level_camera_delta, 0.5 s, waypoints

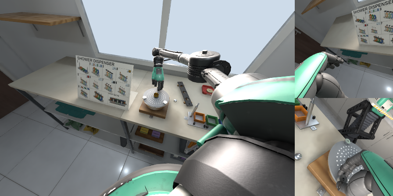R 91 443 524, 2 100 2, 0 2 -100, 12, tips 15 33 124, 23 58 125, 6 62 125, -9 40 60, -21 40 55. L -361 163 127, 0 100 0, 53 0 -85, 96, tips 15 12 123, 21 -106 124, 4 -106 125, -13 -107 122, -28 -104 102. Base. Head -32 45. Camera 554, 1 73 69, 100 -2 0

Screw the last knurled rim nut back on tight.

R500502498501626502488t502521492i499491497m499489495r499501497l500501497 L500500500500500500500 B500500500
